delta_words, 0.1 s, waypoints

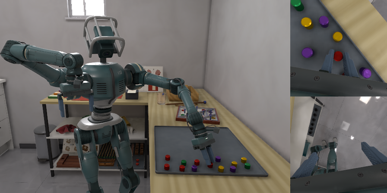R -281 291 827, 0 100 0, -81 0 -59, 110. L 312 547 864, 31 86 -40, -78 0 -62, 24. Base. Camera 583, 0 26 96, 100 -1 0

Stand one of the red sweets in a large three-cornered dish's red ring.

R right 0 L right 3 up 41 away 13 tipaway 0 close 1 B500500500
